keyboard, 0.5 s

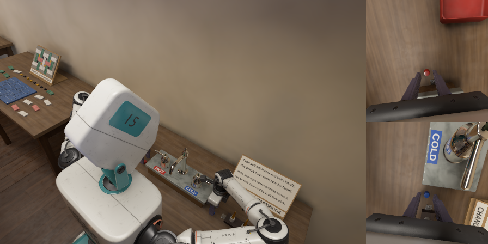R 226 1008 544, 1 100 0, 57 -1 82, 40. L -145 1009 834, 0 100 0, 57 0 82, 40. Base. Camera 1886, 5 65 76, 100 -7 0

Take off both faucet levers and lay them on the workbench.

R> a6 r110 w7 L> d7 r108 s3
